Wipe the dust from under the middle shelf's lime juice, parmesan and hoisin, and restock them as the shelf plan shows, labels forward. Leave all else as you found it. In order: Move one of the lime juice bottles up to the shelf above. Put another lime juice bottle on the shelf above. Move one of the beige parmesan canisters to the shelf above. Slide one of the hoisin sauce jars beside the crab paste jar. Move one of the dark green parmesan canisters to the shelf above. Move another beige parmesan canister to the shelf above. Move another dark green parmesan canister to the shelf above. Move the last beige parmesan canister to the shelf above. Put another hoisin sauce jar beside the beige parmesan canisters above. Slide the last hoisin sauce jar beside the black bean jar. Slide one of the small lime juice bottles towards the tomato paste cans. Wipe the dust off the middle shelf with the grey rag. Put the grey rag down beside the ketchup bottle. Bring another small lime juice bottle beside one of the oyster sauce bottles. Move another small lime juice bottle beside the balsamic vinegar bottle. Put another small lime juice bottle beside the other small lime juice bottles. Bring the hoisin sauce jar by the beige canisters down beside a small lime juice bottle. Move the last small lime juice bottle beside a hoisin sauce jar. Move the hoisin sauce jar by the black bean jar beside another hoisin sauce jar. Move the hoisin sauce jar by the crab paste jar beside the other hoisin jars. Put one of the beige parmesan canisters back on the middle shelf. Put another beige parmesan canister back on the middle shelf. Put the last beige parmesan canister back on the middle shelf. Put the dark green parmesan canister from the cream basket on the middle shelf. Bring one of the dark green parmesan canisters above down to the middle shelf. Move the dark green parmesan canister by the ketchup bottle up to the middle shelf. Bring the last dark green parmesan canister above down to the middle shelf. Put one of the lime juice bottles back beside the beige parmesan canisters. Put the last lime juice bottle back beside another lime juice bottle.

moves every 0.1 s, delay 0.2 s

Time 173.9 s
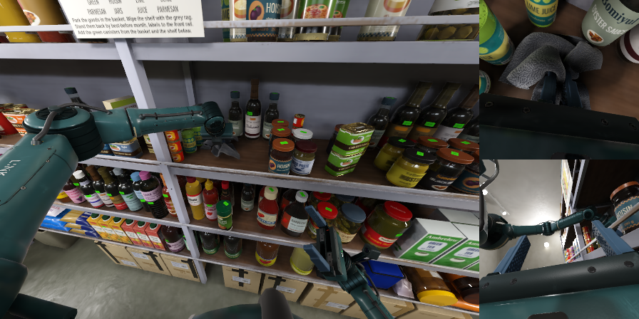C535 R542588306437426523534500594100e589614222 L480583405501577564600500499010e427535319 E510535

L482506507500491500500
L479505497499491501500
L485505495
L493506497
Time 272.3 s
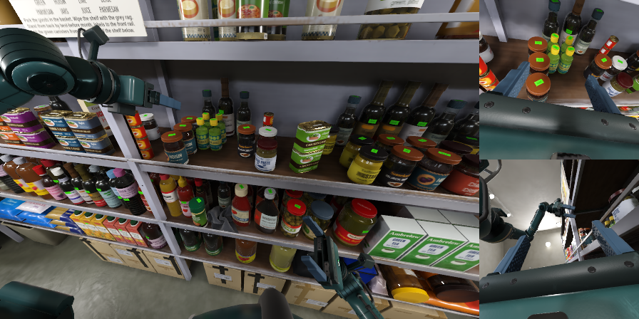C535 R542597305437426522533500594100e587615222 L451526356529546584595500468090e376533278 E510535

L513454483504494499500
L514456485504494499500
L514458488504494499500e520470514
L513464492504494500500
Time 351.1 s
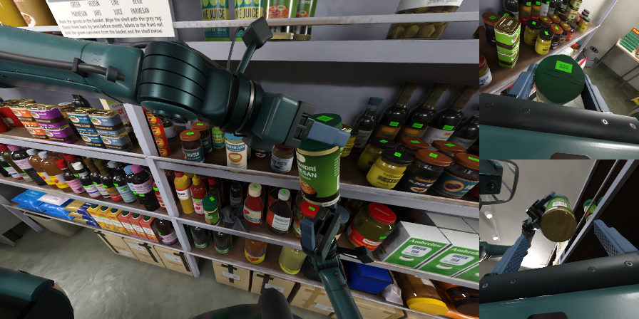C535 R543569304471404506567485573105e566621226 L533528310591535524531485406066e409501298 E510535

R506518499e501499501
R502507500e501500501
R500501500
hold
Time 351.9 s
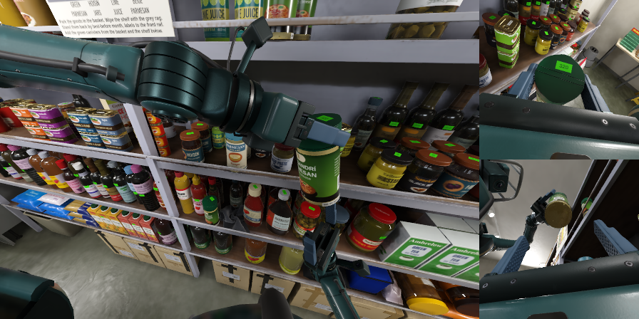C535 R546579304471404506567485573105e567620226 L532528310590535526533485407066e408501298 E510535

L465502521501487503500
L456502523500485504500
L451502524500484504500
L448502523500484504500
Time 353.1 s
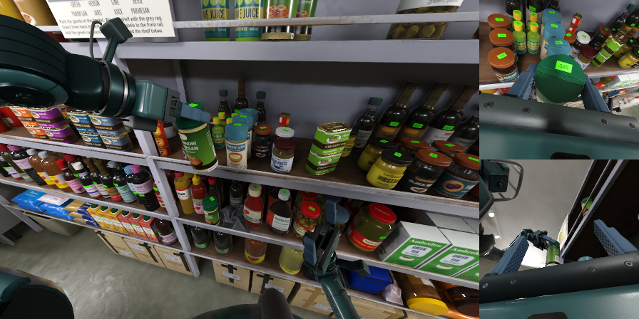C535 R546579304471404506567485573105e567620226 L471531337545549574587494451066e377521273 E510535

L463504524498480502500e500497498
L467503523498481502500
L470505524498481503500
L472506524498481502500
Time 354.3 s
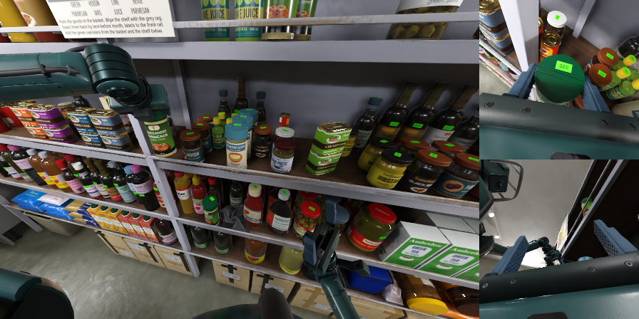C535 R546579304471404506567485573105e567620226 L436542369472557577594500534066e389511286 E510535

L502509517500492500500
L502504510501496500500
hold
L500499499500500500500
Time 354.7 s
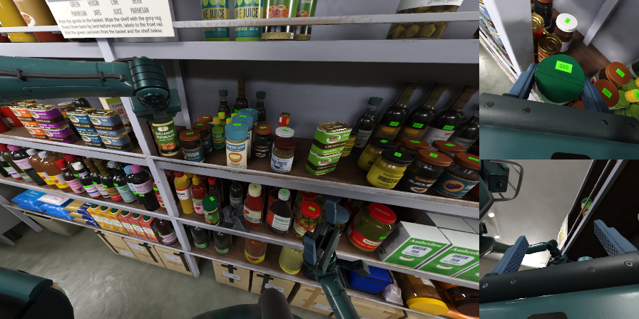C535 R546579304471404506567485573105e567620226 L437546377462557573589500546066e396509293 E510535

hold
hold
hold
hold
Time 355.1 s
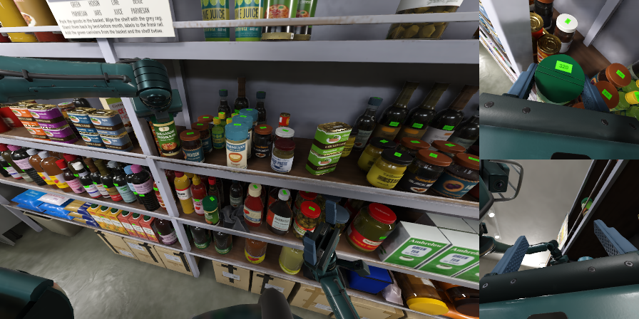C535 R546579304471404506567485573105e567620226 L437546377462557573589500547066e396509294 E510535

L503502505500498500500
L506505512500495501500
L508507516500495501500
L508507516500496500500
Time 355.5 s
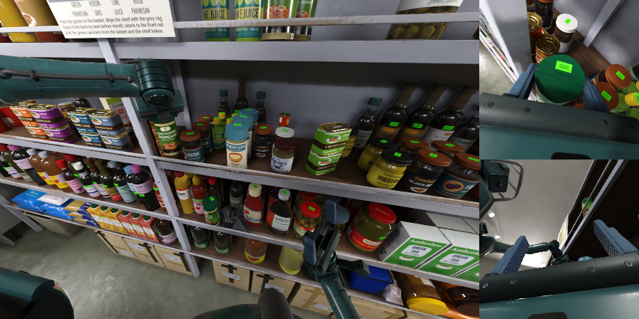C535 R546579304471404506567485573105e567620226 L438547379459557571587500550066e400509297 E510535

L506506515e515498510
L505504514500499500500
L504504515
L503504516
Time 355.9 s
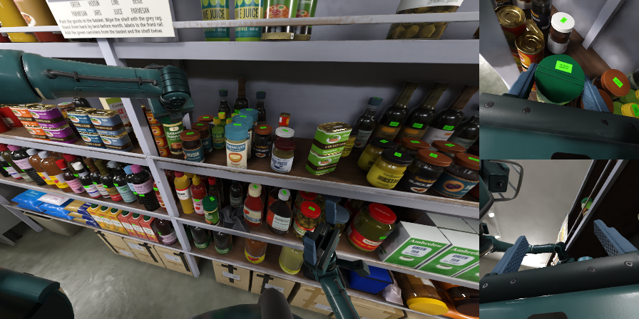C535 R546579304471404506567485573105e567620226 L441550387456557569585500553066e407508302 E510535

L502503520501502500500
L501502525501504500500
L500501531500507500500
L500500535500510500500
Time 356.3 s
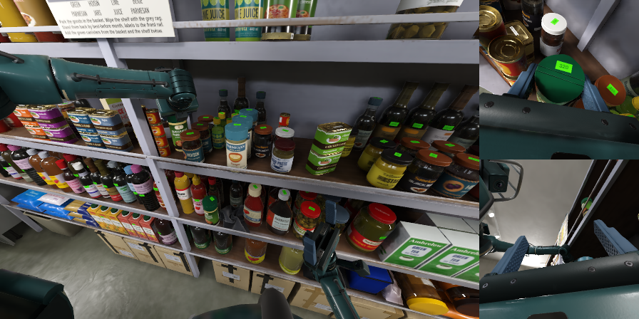C535 R546579304471404506567485573105e567620226 L441552396458557570586500551066e411511305 E510535

L502500535501513500500
L505499533501514500500e505507505
L507497530501514500500e507506506
L509497527501514500500e507507506
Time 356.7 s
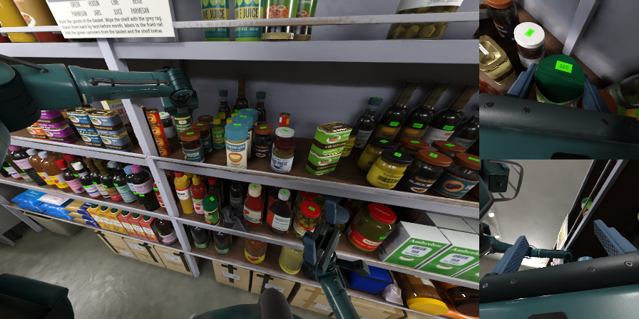C535 R546579304471404506567485573105e567620226 L442553413473557577594500533066e414515309 E510535

L511498525500514500500
L512498524500514500500
L513499523501514500500
L512500522501514500500
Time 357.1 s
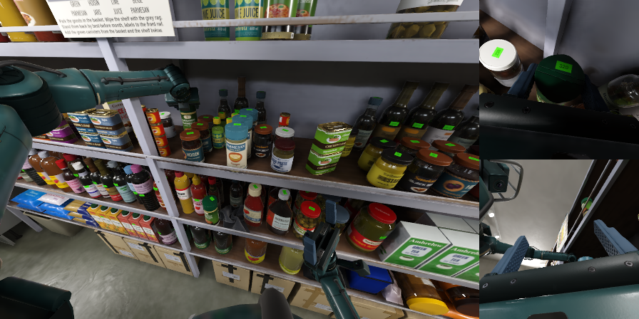C535 R546579304471404506567485573105e567620226 L446552423487558581599500515066e418519312 E510535

L511500520501512499500
L509501517501510499500
L506504510500506500500
L502506503
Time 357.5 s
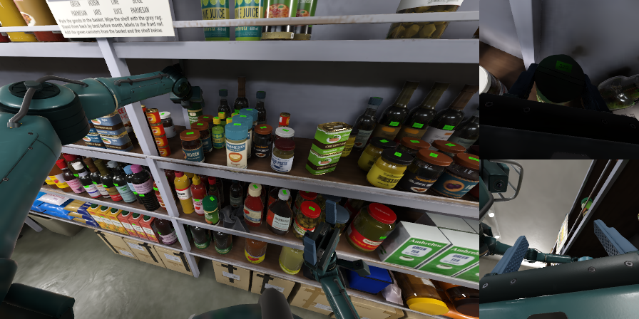C535 R546579304471404506567485573105e567620226 L451553432503557582600500497066e424525316 E510535

hold
L499500499501500500524
hold
hold
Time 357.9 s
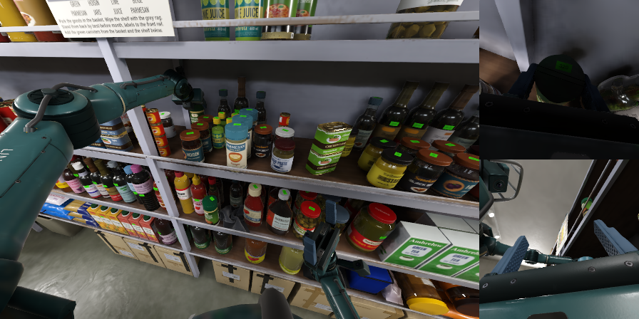C535 R546579304471404506567485573105e567620226 L451555433504557582600500495071e425526317 E510535

hold
hold
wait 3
L501499491501501500500
L501498481502501500500
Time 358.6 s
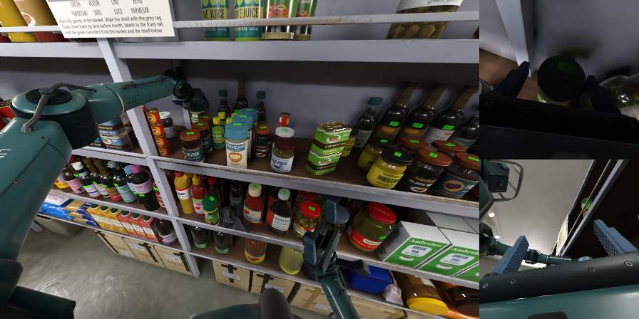C535 R546579304471404506567485573105e567620226 L451555433504557582600500495090e424526317 E510535

L502497473503501500500e471484484
L505497468504501500500
L507496465504501500500
L508496463504501499500
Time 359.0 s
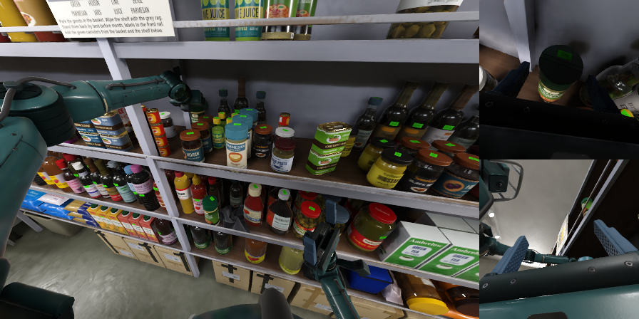C535 R546579304471404506567485573105e567620226 L452554424505553584600500493090e412520310 E510535

L511494460504502499500
L513493458504502500500
L515491458505502500500
L516489458505502500500
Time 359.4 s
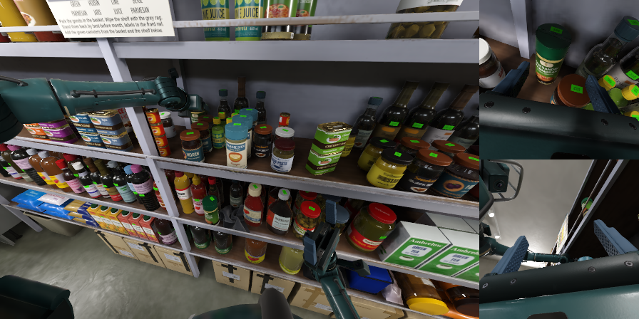C535 R546579304471404506567485573105e567620226 L457551406508547588600500491090e401518302 E510535

L517486458503502500500
L517483459503502500500e492491489
L517481461503501500500
L518478464502502500500
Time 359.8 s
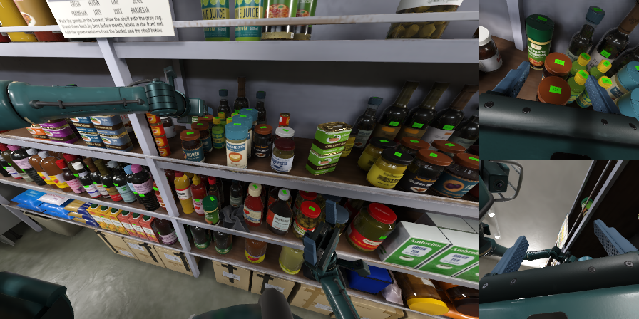C535 R546579304471404506567485573105e567620226 L464546388511541591599500488090e395517297 E510535

L519474465
L520470464500502500500
L521466465500502500500
L521464467499502501500
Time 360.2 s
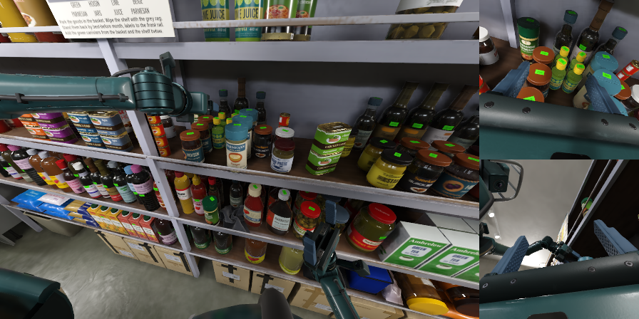C535 R546579304471404506567485573105e567620226 L472535371514538591599500485090e395511294 E510535

L521463469499502501500e512474491
L522463470499502500500e514473490
L522461471499502500500e516474491
L522461473498502500500
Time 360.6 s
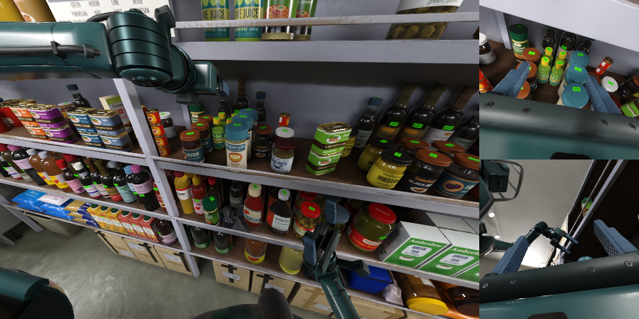C535 R546579304471404506567485573105e567620226 L482519357516539591598500482090e400500290 E510535

L523462477498502500500
L523463481499502501500
L521468486500502501500
L519473491
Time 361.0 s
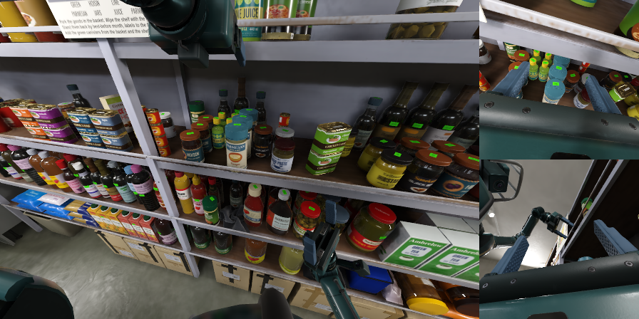C535 R546579304471404506567485573105e567620226 L492502345519541589598500479090e409490287 E510535

L517475496499501500500e519486496
L518475500e520487496
L520475505500501500500
L523473510
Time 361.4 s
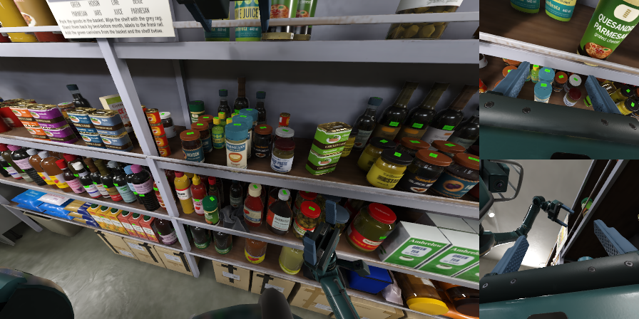C535 R546579304471404506567485573105e567620226 L500490342520542588597500478090e418484286 E510535

L526471517
L527470522
L522475522
L515482519
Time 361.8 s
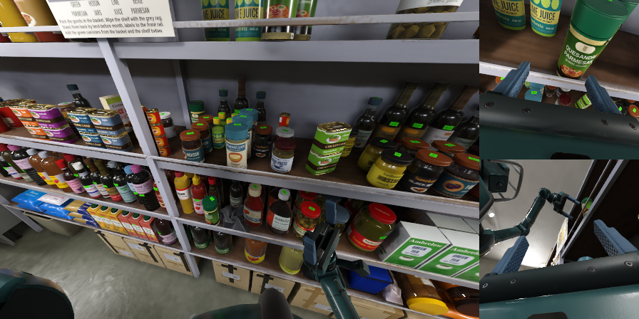C535 R546579304471404506567485573105e567620226 L511477347521543588597500477090e433480288 E510535

L507490511
hold
hold
hold
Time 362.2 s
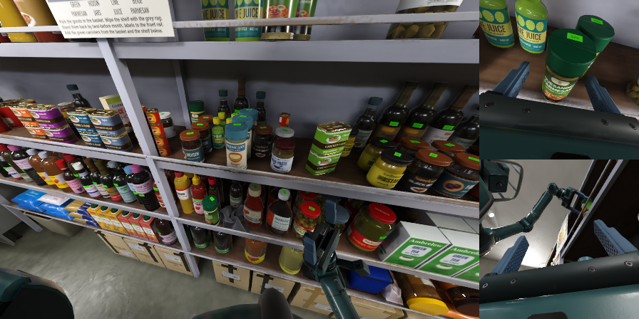C535 R546579304471404506567485573105e567620226 L516471354521543588597500477090e440480289 E510535

L504494508500500499500
L508488515e517499500
L510487517
L508488516
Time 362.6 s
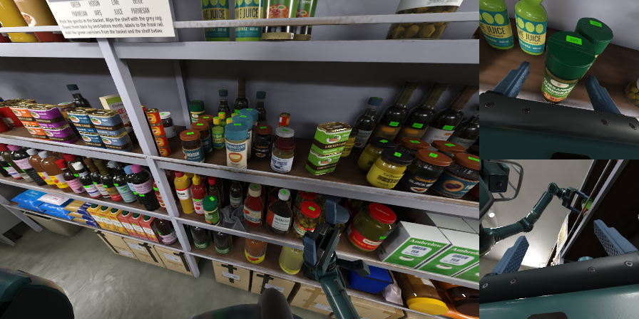C535 R546579304471404506567485573105e567620226 L517469356521542588597500477090e443480289 E510535

L504493510
hold
hold
L499500499500500500460
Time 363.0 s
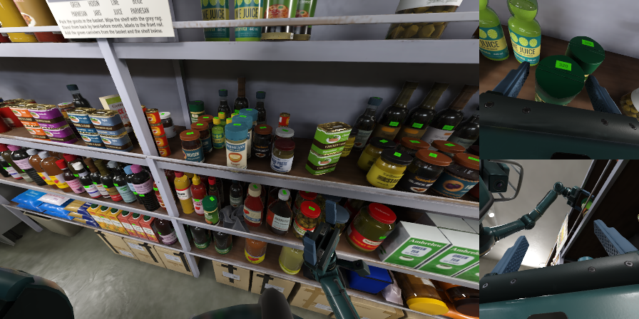C535 R546579304471404506567485573105e567620226 L520465362521542588597500477090e449480289 E510535

L500500500500500500460
L500500500500500500460
L500500500500500500460
L500500500500500500460
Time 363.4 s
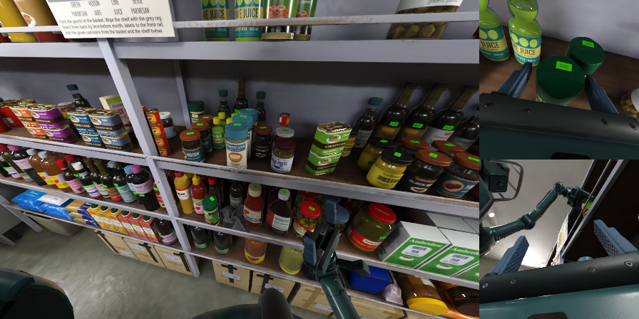C535 R546579304471404506567485573105e567620226 L520465362521542588597500477074e449480289 E510535

L500500500500500500490
L500498500500500500490
L500489500500500500490
L499478499
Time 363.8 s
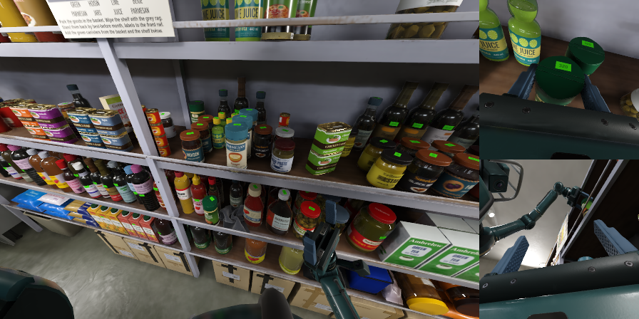C535 R546579304471404506567485573105e567620226 L520465362521542588597500477066e449481289 E510535

L499473498
L500474499
L500483500
hold
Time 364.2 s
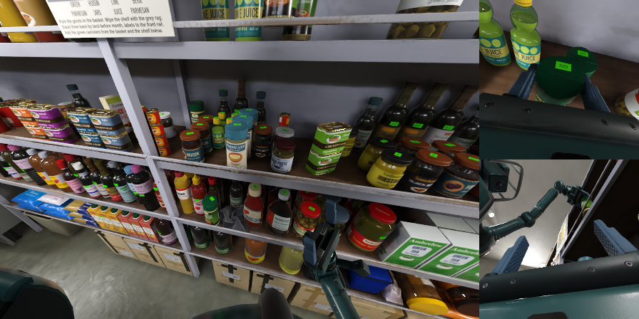C535 R546579304471404506567485573105e567620226 L519456361521543588597500477066e457480287 E510535

hold
hold
L500499499
hold
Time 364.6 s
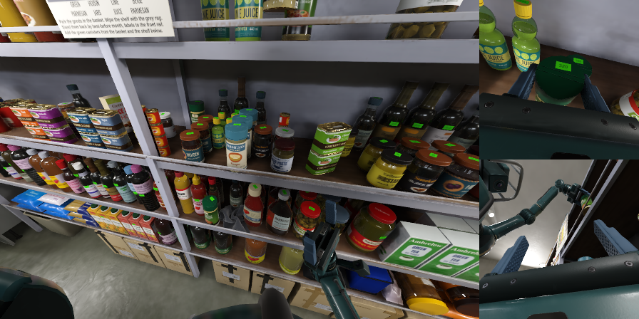C535 R546579304471404506567485573105e567620226 L519453362521543588597500477066e458479286 E510535

L500499498
hold
hold
hold
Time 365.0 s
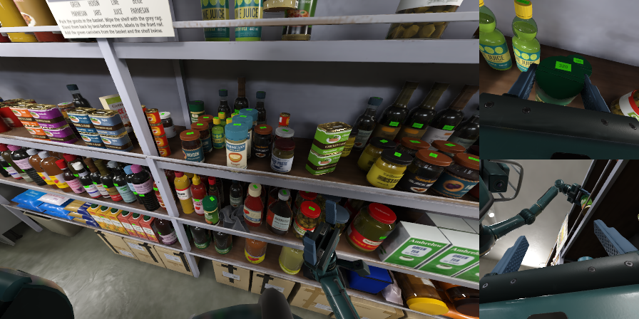C535 R546579304471404506567485573105e567620226 L519453361521542588597500477066e458479286 E510535

L494499494500499500500
L487499488500498500500
L480498481500498500500e473492493
L476497477500497500500e470492490
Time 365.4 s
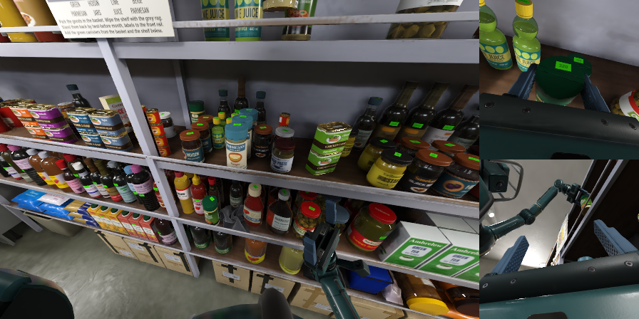C535 R546579304471404506567485573105e567620226 L518453359520542588598500478066e454478285 E510535

L473498474500497500500e469493490
L473499474500497500500e469495490
L472502477500496500500e471497490
L473504479499496500500e472499491
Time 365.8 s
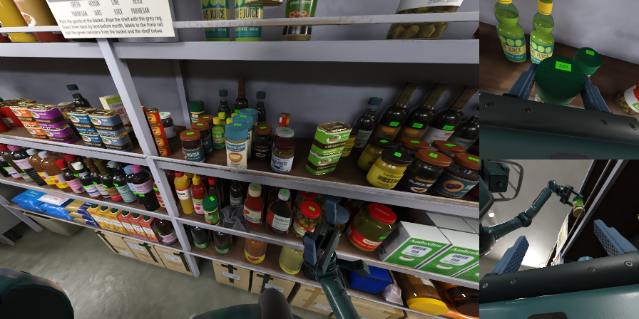C535 R546579304471404506567485573105e567620226 L506453348516542589598499483066e440475281 E510535

L475508483499497500500e474501493
L477511487500497500500
L475518492500497500500
L473523495500497500500e470513508
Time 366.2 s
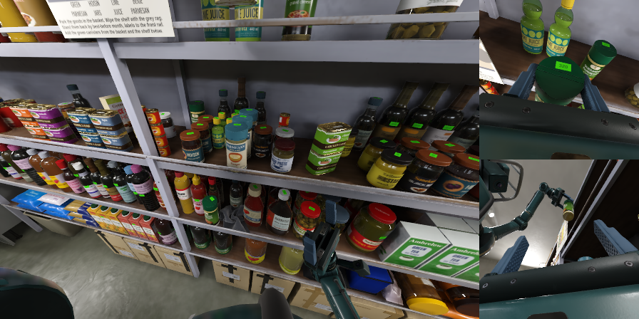C535 R546579304471404506567485573105e567620226 L496455341512542590599499487066e428476278 E510535

L470530499500496500500
L469536503499496500500
L468539506499496501500
L468539508499497501500
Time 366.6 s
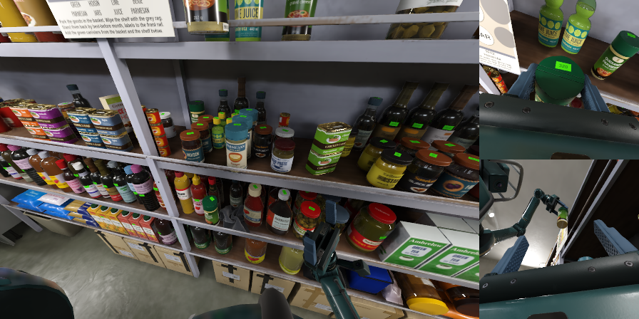C535 R546579304471404506567485573105e567620226 L481469339507542591600499493066e413483281 E510535

L470537509500497500500
L471535510500497500500
L474532510e475522498
L476529510499498500500e478520497
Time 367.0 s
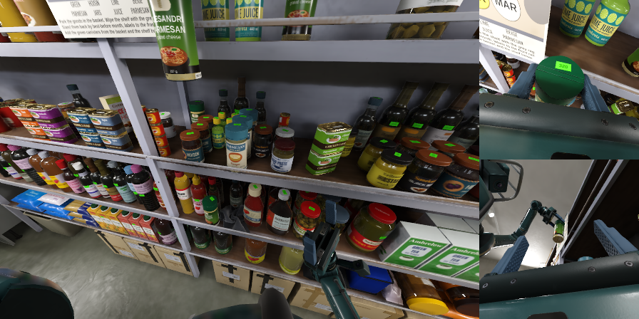C535 R546579304471404506567485573105e567620226 L469484343503542591600500497066e399494282 E510535

L479525510e482519498
L481522511500499500500e484518498
L482520511
L481520512500499500500
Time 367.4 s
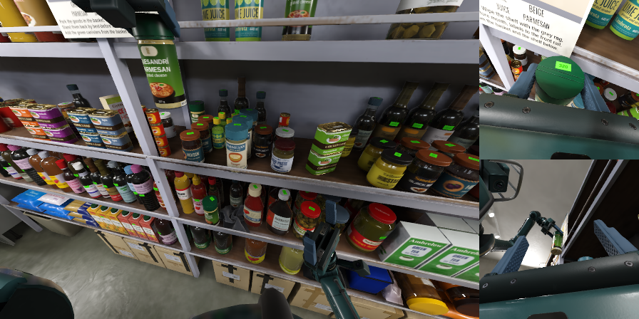C535 R546579304471404506567485573105e567620226 L459497348500542591600500500066e390503281 E510535

L479524515
L477527518
L475530523
L476531526
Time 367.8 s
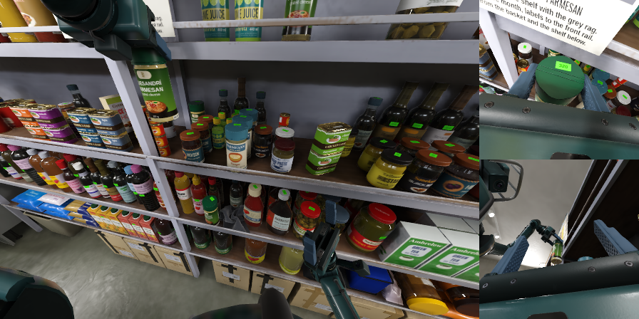C535 R546579304471404506567485573105e567620226 L450508354500542591600500501066e384513280 E510535

L479533528500499500500
L484533530
L491530529
L497527525e502504506
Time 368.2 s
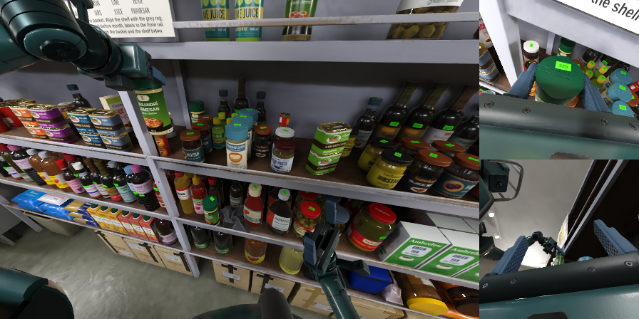C535 R546579304471404506567485573105e567620226 L439524368499542591600500501066e379523280 E510535

L502521520e504500507
L504515515e505500508
L503508508e503500505
hold
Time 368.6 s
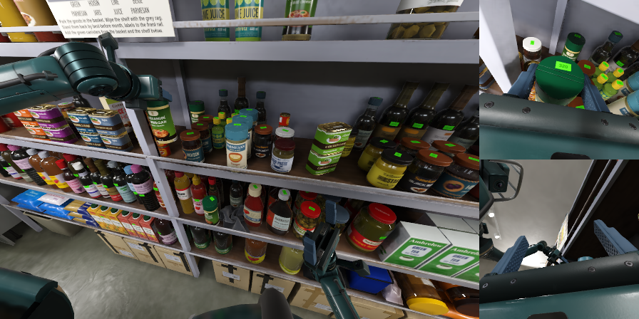C535 R546579304471404506567485573105e567620226 L439534377499542591600500501066e381524283 E510535

hold
hold
L500499500
hold
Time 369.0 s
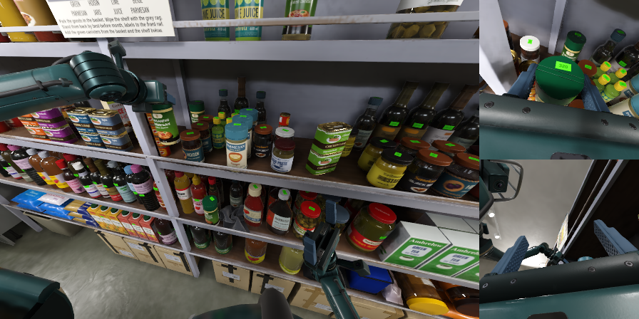C535 R546579304471404506567485573105e567620226 L439535378499542591600500501066e381524283 E510535

L501501503
L502506508
L503510513
L505512515
L506511514
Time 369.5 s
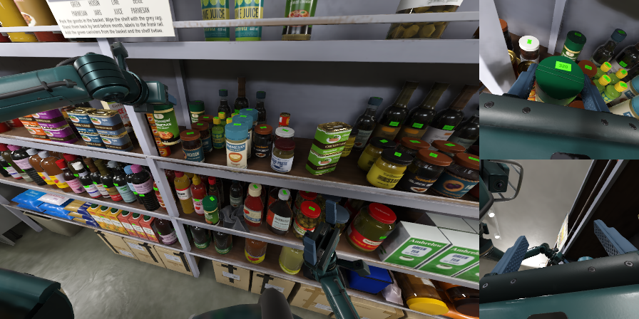C535 R546579304471404506567485573105e567620226 L440537381499543591600500502066e383524285 E510535

L506509512
L505508512
L504508514500499500500
L503506517
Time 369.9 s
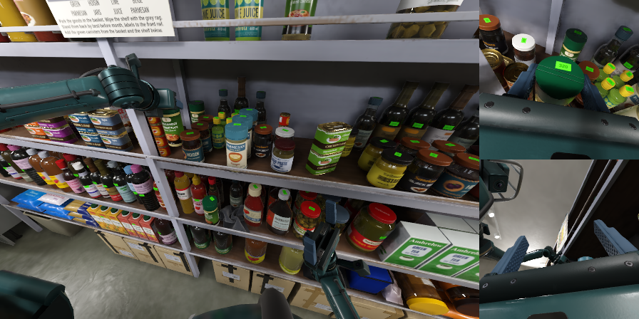C535 R546579304471404506567485573105e567620226 L442542387499542591600500501066e386524290 E510535

L502504518
L500505522
L499505530495499501500e516491514
L500505537
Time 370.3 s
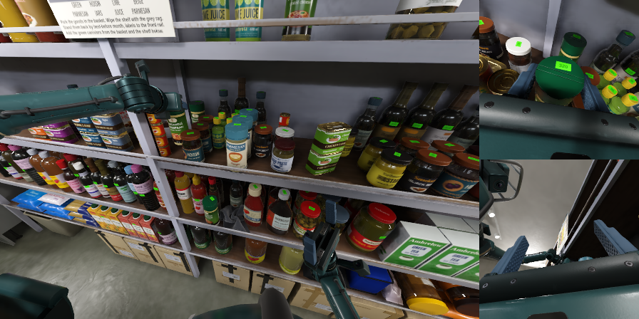C535 R546579304471404506567484573105e567620227 L443543395498535594600499502066e389525295 E510535

L504495533499501500500
L504498528501503500500
L504507525501504500500
L504515519500504500500
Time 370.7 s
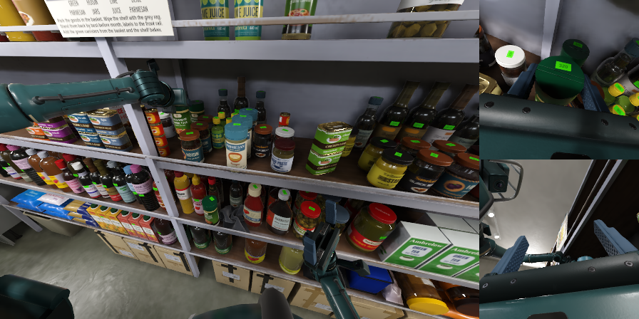C535 R546579304471404506567485573105e567620226 L444544408499543591600500502066e398522302 E510535

L504517511501504500500
L503516505501503500500
L501514501500502500500
L500509500
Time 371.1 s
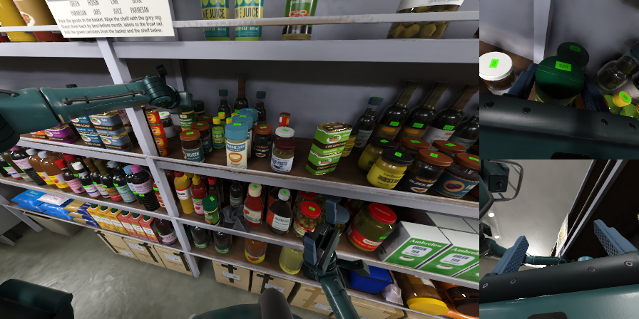C535 R546579304471404506567485573105e567620226 L446551416504542591600500496066e400525305 E510535

hold
L500500500500500500524
hold
hold
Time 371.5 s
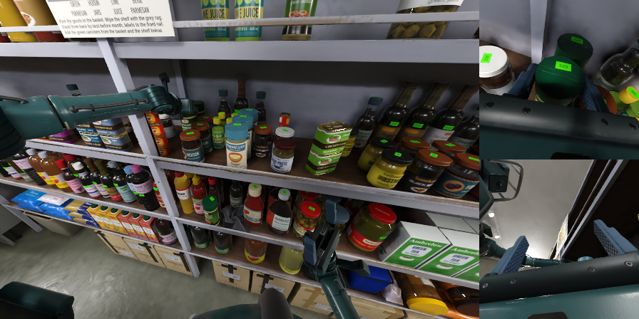C535 R546579304471404506567485573105e567620226 L446554416505542590600500494066e400526305 E510535

hold
hold
hold
hold
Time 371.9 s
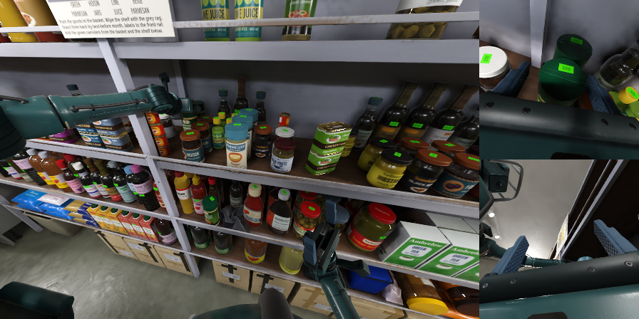C535 R546579304471404506567485573105e567620226 L446554416505542590600500494090e400526305 E510535

hold
hold
hold
L499501500
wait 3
L502499493500499500500
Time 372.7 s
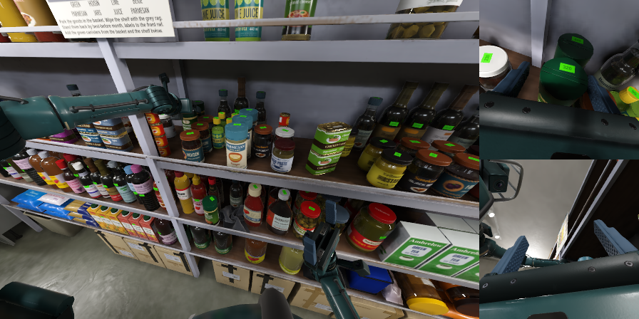C535 R546579304471404506567485573105e567620226 L446555416505542590600500494090e400526305 E510535

L505498485500498500500
L506497480499498500500
L507497476499498500500
L508498472499498500500e492494492
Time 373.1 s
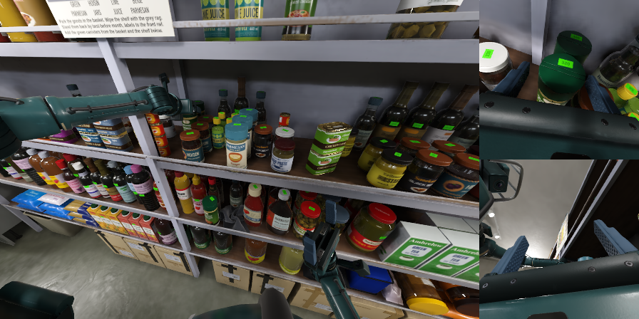C535 R546579304471404506567485573105e567620226 L447554412503543590600500496090e398526303 E510535

L509498469498498500500
L509500467498499500500
L510501465498501500500
L509503466498502500500
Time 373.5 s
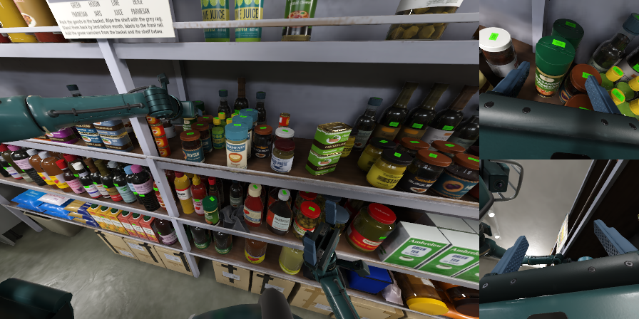C535 R546580304471404506567485573105e567620226 L451553399501544590600500499090e394525299 E510535

L508504467498502500500
L508507467497502500500
L507508466497502500500
L505510469498503500500
